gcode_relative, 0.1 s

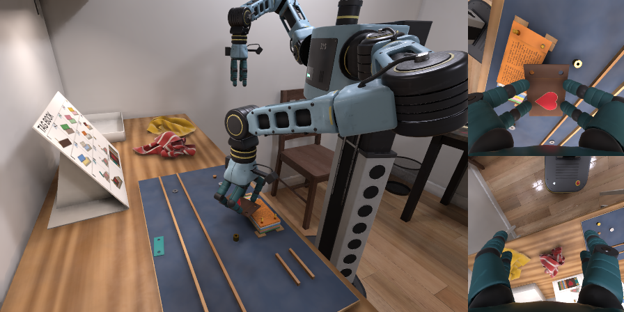R 353 -210 294, 0 0 -100, 0 100 0, 112, tips 19 -66 131, 19 66 131, -19 66 131, -19 -66 131. L 388 299 61, 1 0 -100, 69 73 1, 42, tips 19 29 114, 19 -29 114, -19 -29 115, -19 29 115. Base. Camera 454 801 440, -8 -90 -43, -100 8 2

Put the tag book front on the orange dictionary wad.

T2 G91 G1 X-8.1 Y-2.7 Z-1.4 A0.0 B0.0 C-4.5 S27.2
T2 M100 (thumb) 0.0 -1.0 -1.0
T2 M100 (index) 0.0 1.0 -1.0
T2 M100 (middle) 0.0 1.0 -1.0
T2 M100 (ring) 0.0 -1.0 -2.0
